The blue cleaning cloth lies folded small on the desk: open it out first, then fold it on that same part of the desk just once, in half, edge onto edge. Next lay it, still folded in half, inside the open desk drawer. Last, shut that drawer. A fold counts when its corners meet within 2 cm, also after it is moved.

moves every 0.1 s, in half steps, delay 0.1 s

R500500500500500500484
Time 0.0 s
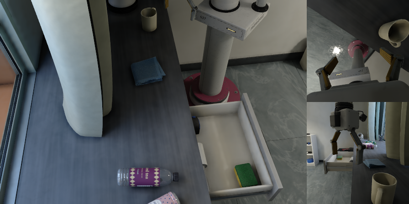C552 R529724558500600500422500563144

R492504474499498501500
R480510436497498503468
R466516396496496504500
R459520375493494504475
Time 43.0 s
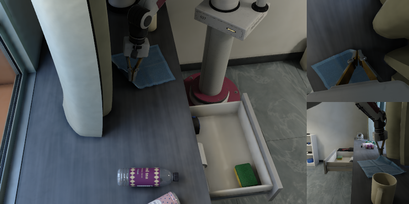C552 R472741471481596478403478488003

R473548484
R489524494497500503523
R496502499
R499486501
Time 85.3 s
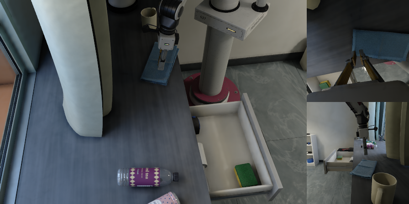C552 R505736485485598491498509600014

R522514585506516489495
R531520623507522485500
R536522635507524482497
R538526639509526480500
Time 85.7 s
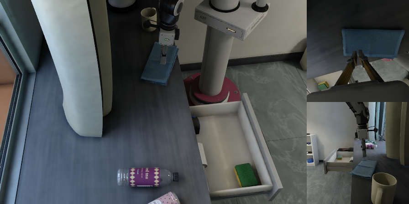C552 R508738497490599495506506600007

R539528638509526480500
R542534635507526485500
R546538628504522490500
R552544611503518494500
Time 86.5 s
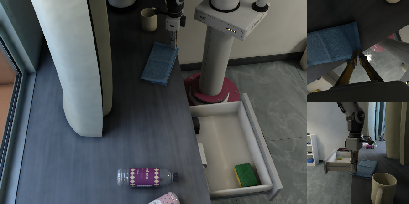C552 R523750532500600500528500596007

R491454514496500501520
R450436518490500501500
R422442523486500503529
R415460524486500503500
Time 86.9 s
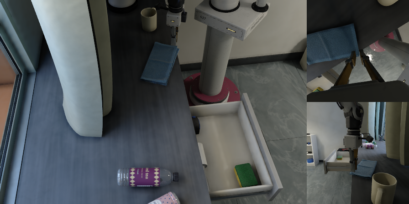C552 R521744535499600497528503596028

R425472520487500504500
R450484512
R473492507
hold
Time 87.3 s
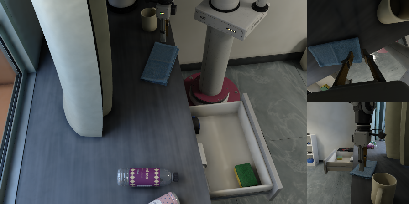C552 R510740538498599490528510596036

hold
hold
hold
R473514473507500499486
R446528447513500496478
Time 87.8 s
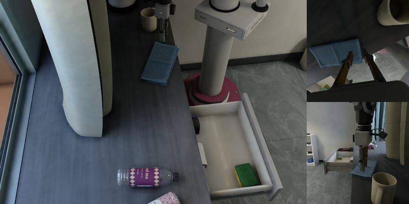C552 R509740538497599490528510596036

R429546430517500495500
R433554434516500496500
R455558454511500497500
R473556476
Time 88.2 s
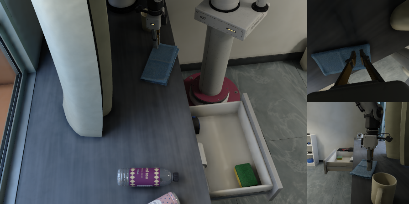C552 R499746528500600499528501596014

R476542493501494501500
R470524501499488501500
R460510502499484501500
R460500505499482501504
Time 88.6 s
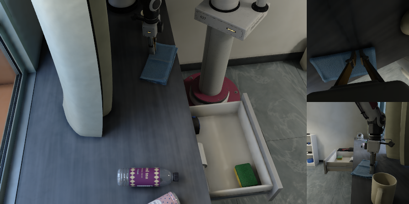C552 R496752526500600500526500597014

R479470510
R505436520496492501516
R541420536490498501500
R569426550486500503507
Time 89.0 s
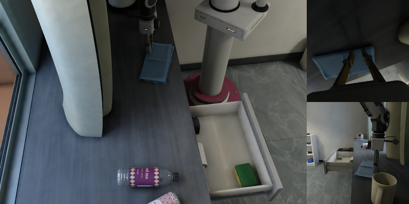C552 R492747528500600499518501598030

R576446555486500503500
R567462546486500503500
R543476530
R524488516
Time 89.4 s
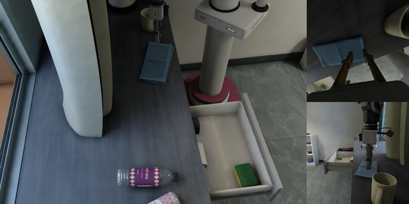C552 R503738536498600491518509598037

hold
hold
hold
hold
R499530501
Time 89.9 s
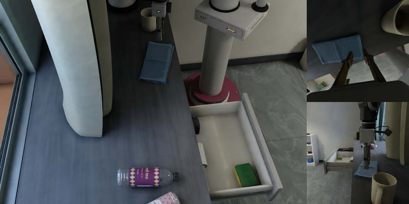C552 R505737537498599490518511598037

R497560503
R499578504500502500500
R500576503
R500562503
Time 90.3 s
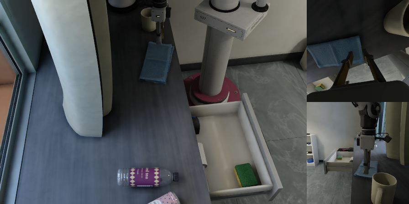C552 R505745537498599490518510598037

R500550500500502500488
R499534496
R499518490500502500476
R497510486
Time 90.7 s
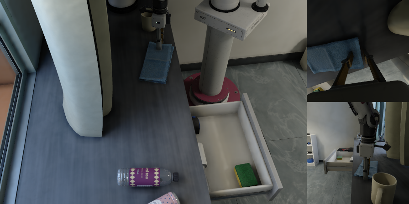C552 R505752537498599490519510598037

R496510482500500500464
R497510483
R499510482
R499510484
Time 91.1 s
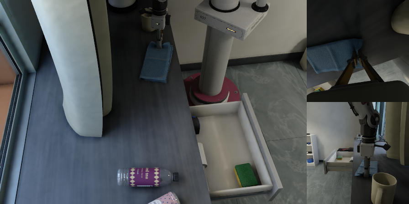C552 R504752535498599490519511598006

R500502489
R499476487
R499448484
R497446486
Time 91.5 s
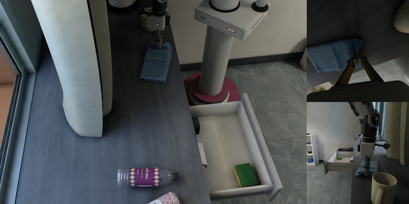C552 R504752533498599490520511598006

hold
hold
R500496500
hold
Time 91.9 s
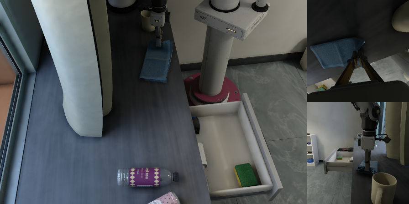C552 R504745531498599490519510598006

hold
R497458483500498506500
R493418465498494510500
R494380448497492514500
R494370442498492516500
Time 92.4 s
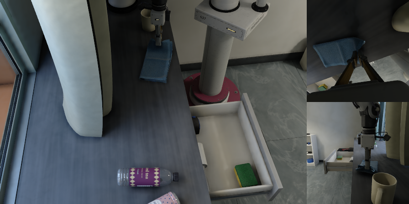C552 R503741530496599489518511598006

R497366436496492516500
R501368432494492517500
R507370427488490517500
R514374422484490515500
